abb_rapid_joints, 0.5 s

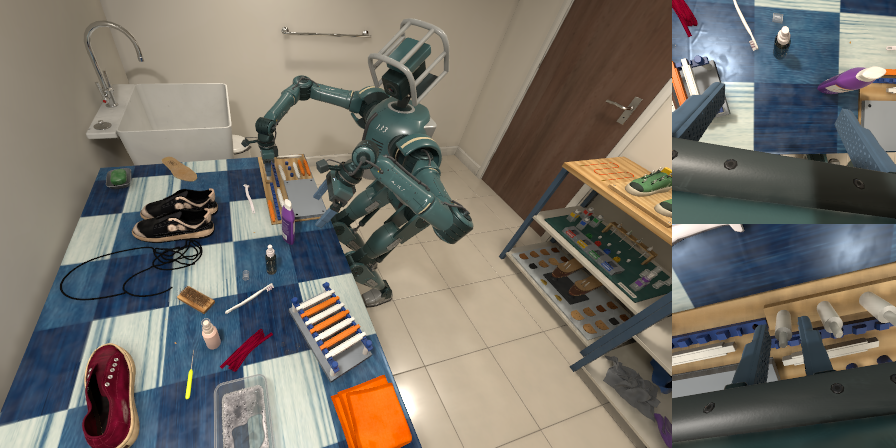R joints 97 30 -106 85 -82 78 -127, 518 -143 802, 0 1 -100, 1 -100 -1, 28. L joints 94 83 -63 117 92 -90 24, 428 369 1015, 50 -8 -86, -18 -98 -1, 110. Torso joints 267. Base. Camera 622 1001 1594, -27 -67 -69, -96 28 10
T_ROB_R: MoveAbsJ [97.1,29.9,-106.4,84.8,-82.3,77.6,-127.4], vmax, fine, tool0;
T_ROB_R: g_MoveTo 28.3;
T_ROB_L: MoveAbsJ [93.9,83.2,-63.0,117.3,91.8,-89.7,24.4], vmax, fine, tool0;
T_ROB_L: g_MoveTo 110.0;
Set_torso [266.7];
Set_base [0.0,0.0,0.0];

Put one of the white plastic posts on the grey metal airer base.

T_ROB_R: MoveAbsJ [95.5,29.7,-107.0,84.4,-83.5,76.1,-127.4], vmax, fine, tool0;
Set_base [-0.1,0.1,0.0];
